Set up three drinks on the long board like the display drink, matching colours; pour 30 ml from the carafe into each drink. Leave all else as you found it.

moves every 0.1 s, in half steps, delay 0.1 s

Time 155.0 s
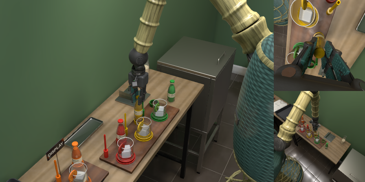C535 R502733570500600500413500549023e542562572

hold
hold
R499500498
R499498498
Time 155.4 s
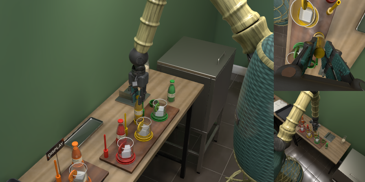C535 R501733570500600500413500549023e542562572

hold
hold
hold
R501500502
R504504502
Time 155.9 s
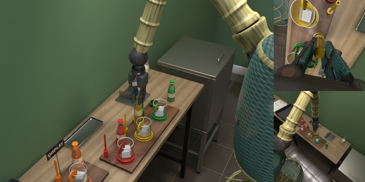C535 R501733570500600500413500549023e542562573

R504508502
R503508501
R502508499
R502508499
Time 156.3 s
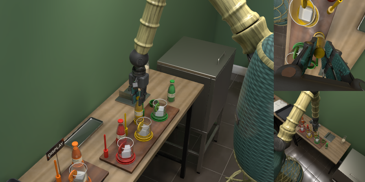C535 R502735571500600500413500549023e540564573

R500508500
R500506500
hold
hold
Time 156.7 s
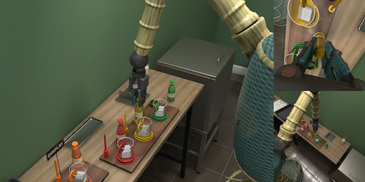C535 R502737571500600500413500549023e539565573

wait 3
R502498499
hold
hold
R502510499
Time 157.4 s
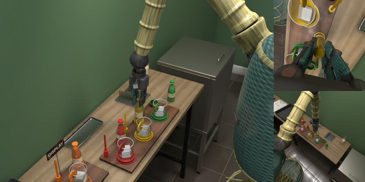C535 R502737571500600500413500549023e539565572

R502522499
R500518500
R499506498500500500517
hold
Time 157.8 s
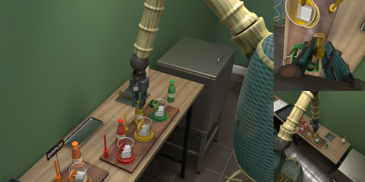C535 R502740571500600500413500549023e536567572

hold
hold
R500496500
R500474500
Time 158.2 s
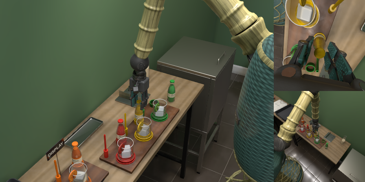C535 R502740571500600500413500549040e537567572

R504452502500502500504
R513436513500508500500
R527438530500514500500
R544460550500524500500
